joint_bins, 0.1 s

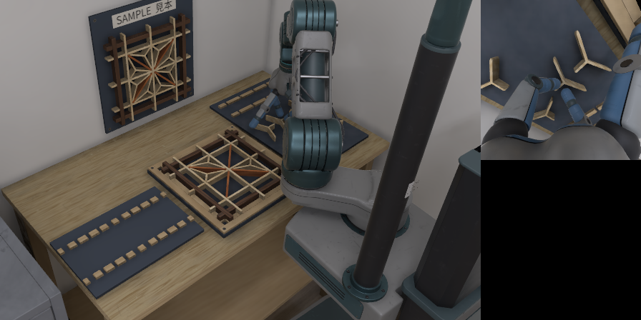R joints -40 76 38 92 0 50 -41, 538 -150 842, 0 0 -100, 100 8 0, 9, tips 0 -14 157, 129 0 133, 0 14 157, -126 0 136. Torso joints 560. Base. Camera -408 785 1759, 59 -49 -64, -60 -80 5

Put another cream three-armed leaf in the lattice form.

128 128 129 128 128 127 128 14 128 128 128 128 128 128 128 128 128 128 128 128 128 128 128 128
